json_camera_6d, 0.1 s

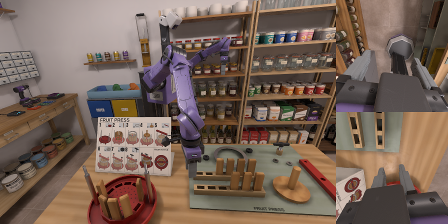R 87 221 602, 7 92 40, 13 39 -91, 32. L 441 -321 1265, 7 91 40, -29 40 -87, 94. Base. Camera 625, -7 -91 -40
{"right": {"position": [0.087, 0.221, 0.602], "rotation": [0.989, -0.113, 0.095, 0.131, 0.387, -0.913], "gripper": 0.032}, "left": {"position": [0.441, -0.321, 1.265], "rotation": [0.956, 0.054, -0.289, -0.285, 0.403, -0.869], "gripper": 0.094}, "base": [0.000, 0.000, 0.000]}

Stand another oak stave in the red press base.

{"right": {"position": [0.137, 0.206, 0.635], "rotation": [0.996, -0.090, 0.019, 0.053, 0.394, -0.918], "gripper": 0.035}, "left": {"position": [0.440, -0.321, 1.265], "rotation": [0.956, 0.054, -0.289, -0.285, 0.402, -0.870], "gripper": 0.094}, "base": [0.000, 0.000, 0.000]}
